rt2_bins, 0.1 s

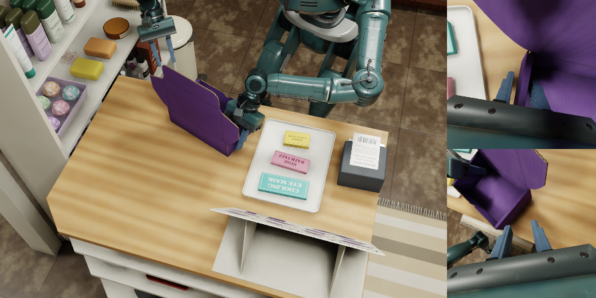R 539 -181 975, 27 49 -83, 81 -58 -8, 35. L 585 124 850, 50 0 -87, 1 -100 1, 28. Base. Camera 1246 690 2051, -42 -39 -82, -63 77 -4

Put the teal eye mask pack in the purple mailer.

0 128 127 129 128 127 130 174 122 130 140 124 129 125 182 128 128 128
